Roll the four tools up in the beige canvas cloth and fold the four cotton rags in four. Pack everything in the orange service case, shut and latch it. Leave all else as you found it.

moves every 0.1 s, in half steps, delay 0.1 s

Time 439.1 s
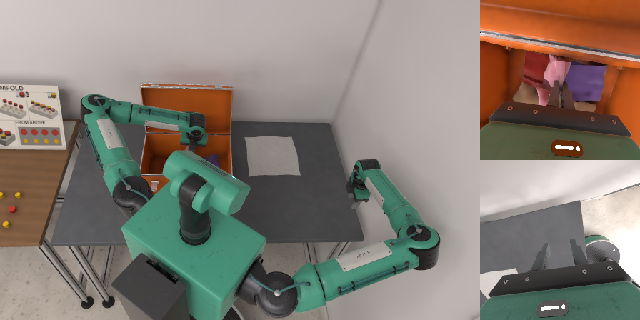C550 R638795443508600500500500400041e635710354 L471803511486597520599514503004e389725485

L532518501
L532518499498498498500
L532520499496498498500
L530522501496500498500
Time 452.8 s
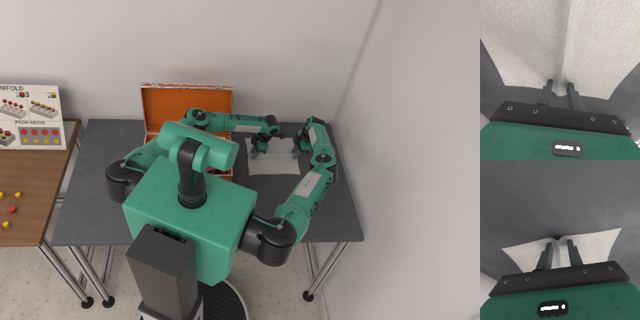C550 R594832535473596498505500400029e596749448 L543830533473596499505501400029e475749500

hold
R498508498500500500494 L498508498500500500494
hold
R498508496500500500493 L496508496498500500493
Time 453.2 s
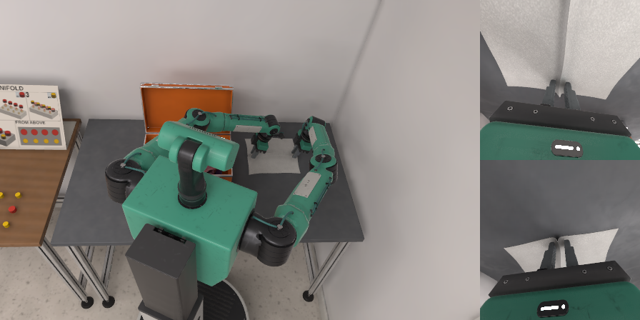C550 R594832535473596498505500400018e596749448 L543830533473596499505501400018e476749500

hold
R498508496500500500494 L496508498500500500494
R498508496500500500494 L496508498500500500494
hold
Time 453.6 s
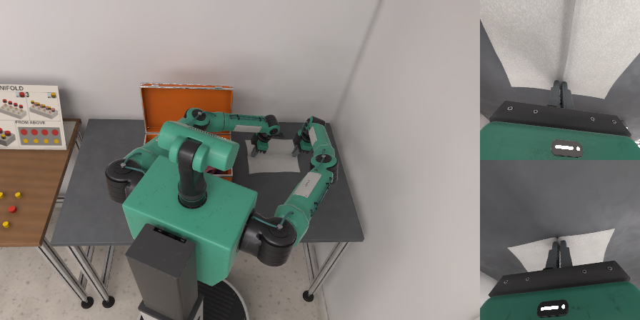C550 R594832535472596499505500400004e596749448 L543830533473596499505501400003e475749500

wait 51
R498504496 L496504498
R498500496 L496500498
R498492496 L498494498
R496482494 L496484496
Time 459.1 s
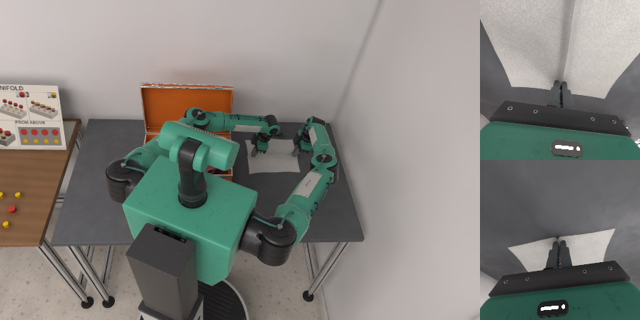C550 R594832535472596499505500400003e597749448 L543830533473596499505500400003e475749500

R496472494 L496472496
R498464496 L496466498
R496458496 L496462498
R498454496 L498458498e504476502
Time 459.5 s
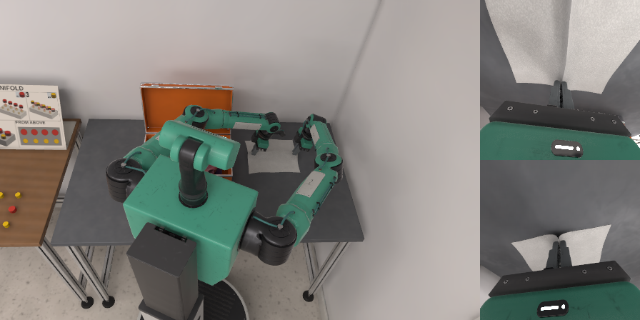C550 R594827535472596498505500400003e600746447 L543826533473596499505500400003e473746502

R498454496 L498454498
R496452498 L498452496
R496452496 L496452498
R498450496 L496452498
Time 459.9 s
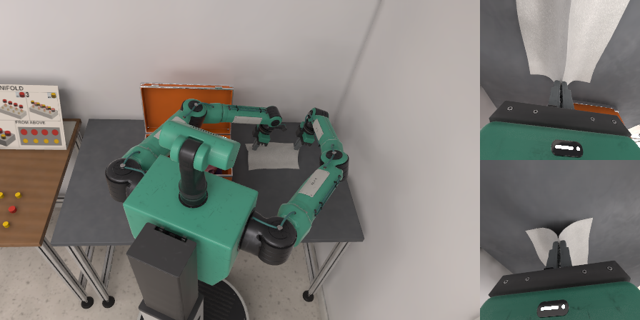C550 R594817535472596498505500400003e603739445 L543816532473596499505500400003e472740503

R498450496 L498452498
R496452498e494472504 L498454498
R496454496e496476502 L498454498
R498458496e498486502 L496458498
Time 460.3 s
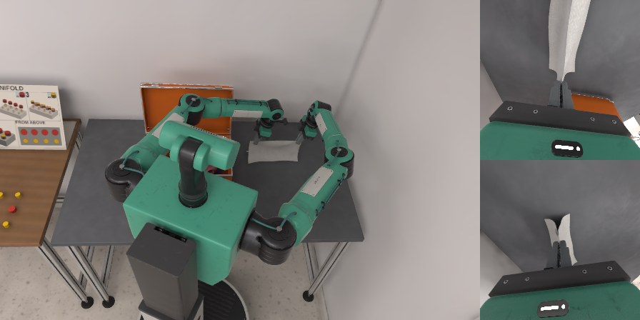C550 R594807535472596499505500400003e605733444 L543806532473596499505500400003e470735504

R498466496e496492500 L496466496
R498476494e496492502 L498476494e506496500
R498490490502500500500 L498490492e506496498
R498500490 L498500490502502500500
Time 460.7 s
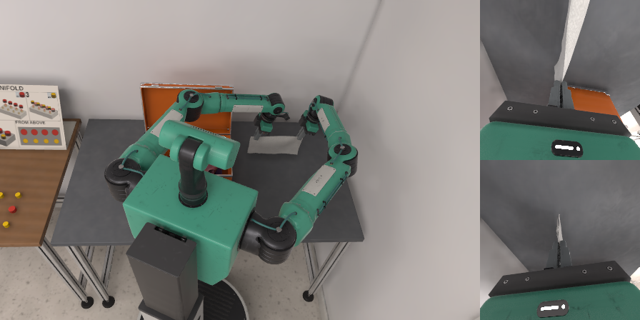C550 R594800534472596499505500400003e607728442 L543798532473596499505500400003e469731505

R498508488504500500500 L498508486506500500500
R498516482506500500500 L496518482508500500500
R499520476510500500500 L499522478508500500500
R499522472512500500500 L499522472510500500500
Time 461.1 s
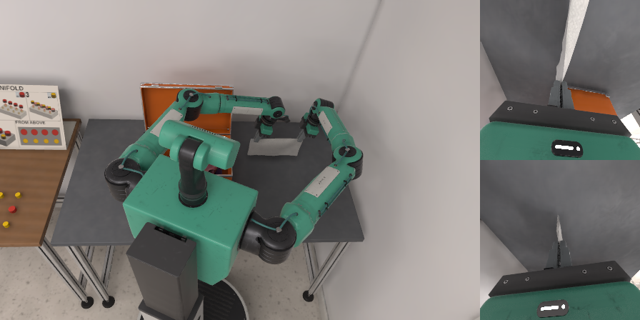C550 R594802532472596502505503400003e611728439 L543801529473596502505504400003e469730505

R501522466514500500500 L499524466514500500500
R501522462516500500500 L499524462516500500500
R499524458518500500500 L499524458516500500500
R499526458518500500500 L499524456518500502500e516500492
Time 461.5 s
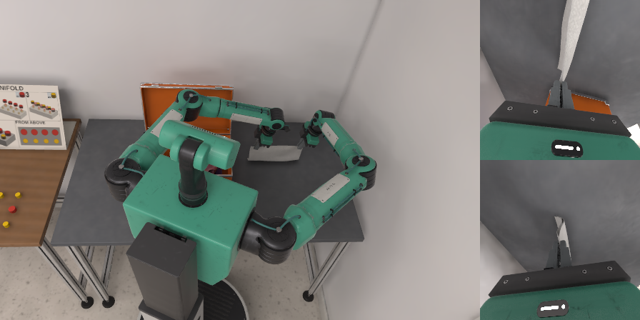C550 R595807525472595512505514401003e620729428 L544806522472595512505514401003e468731505

R499528458518500502500 L499528456518500502500e522498491
R501528458518500502500 L501528460518500500500e522504491
R501528458520500500500 L499528460518500500500
R499528462520500500500 L499528462520500500500
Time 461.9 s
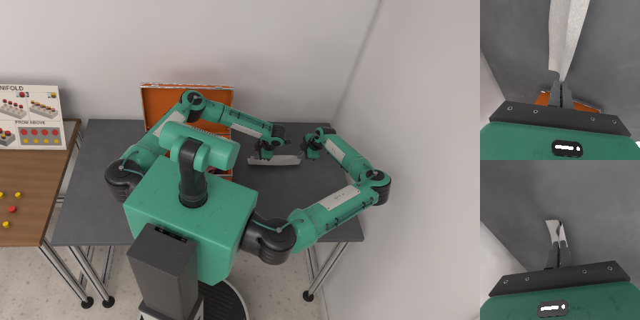C550 R595814516471592525505528404003e629731415 L544813513471592525505528404003e472731504

R499528464518500500500 L499530462520500500500
R499528462518500500500e519516456 L499528462518500500500
R499526464518500500500e517514456 L499526464518500500500
R499524466518500500500e515514458 L499524466518500500500
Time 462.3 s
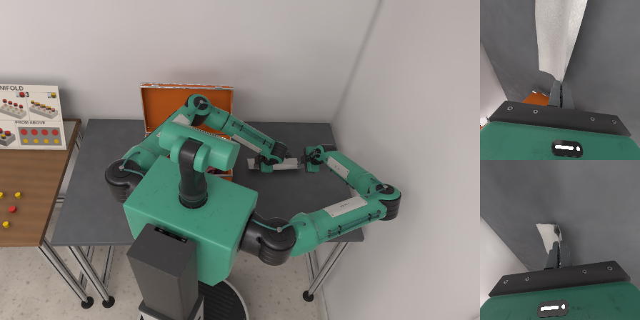C550 R595821507471588538504541409003e635734404 L545819505471588539504542409003e477733501

R499522466518500502500e513516460 L499522466518500502500
R499520468516500502500 L497520470516500502500
R499514472514500500500 L499516470514500500500
R497512472510500500500 L499512472510500500500
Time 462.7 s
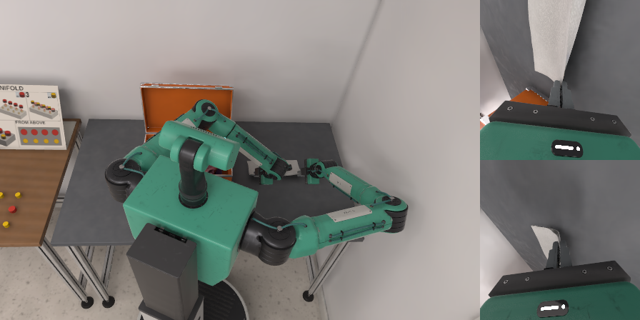C550 R596826500470581550504553415003e638737394 L545825498470581550504554416003e484735497

R499506476508500500500 L499506476506500500500
R498502480 L498504480504500500500
R496502486 L496502488
R496500492 L496500494
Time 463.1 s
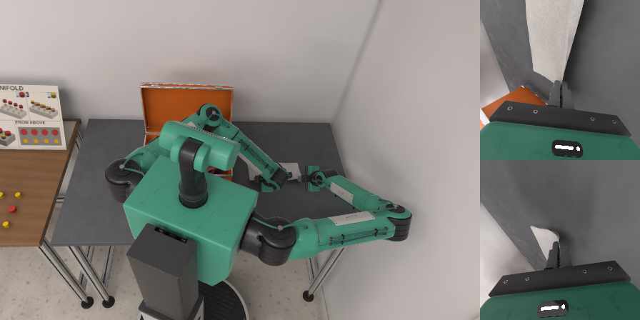C550 R596828495470578555504558419003e639738389 L545827493470578555504558419003e487737494

L498498496
R498498498502500498500
hold
R498498498500500500500
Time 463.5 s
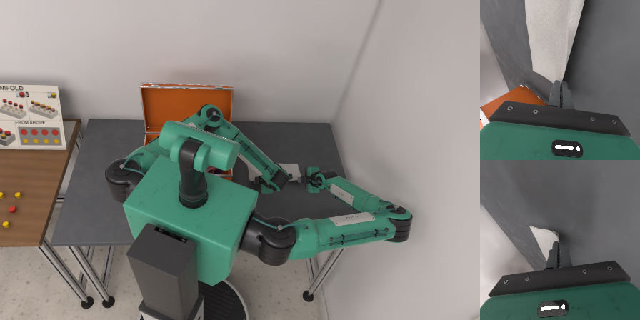C550 R596828494470578555504559419003e640738388 L545827492470578555504558419003e488738494

hold
hold
hold
hold
L496498500
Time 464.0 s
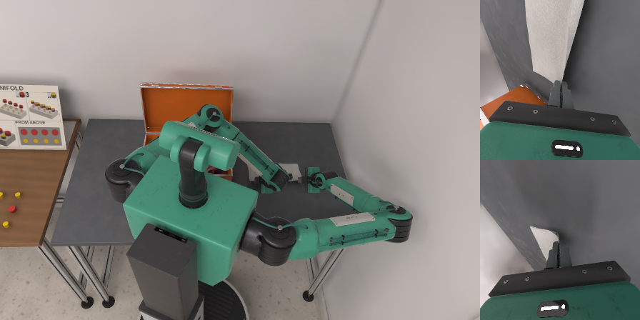C550 R596828494470578555504559419003e640738388 L545827492470578555504558419003e488738494

L494498502
hold
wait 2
R496494500500500500509 L496496500500500500509
R496492502500500500517 L496494502500500500517
